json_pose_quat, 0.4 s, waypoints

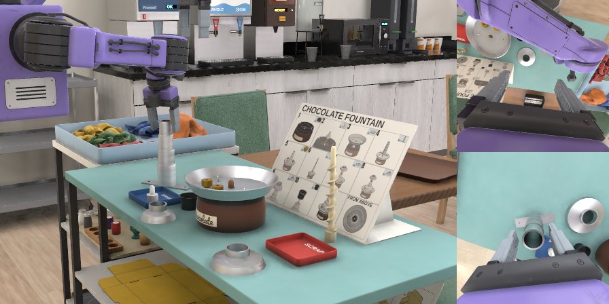R 508 128 183, 17 11 -98, 52 -85 0, 64. L 535 -11 462, 0 0 -100, 0 100 0, 94. Base. Camera -310 -1543 537, 51 83 -23, 85 -53 0
{"right": {"position": [0.508, 0.128, 0.183], "rotation": [0.029, -0.958, -0.268, -0.099], "gripper": 0.064}, "left": {"position": [0.535, -0.011, 0.462], "rotation": [0.000, 0.000, 1.000, 0.000], "gripper": 0.094}, "base": [0.000, 0.000, 0.000]}

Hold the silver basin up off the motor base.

{"right": {"position": [0.505, 0.127, 0.195], "rotation": [0.029, -0.959, -0.263, -0.101]}, "left": {"position": [0.534, -0.012, 0.462]}}
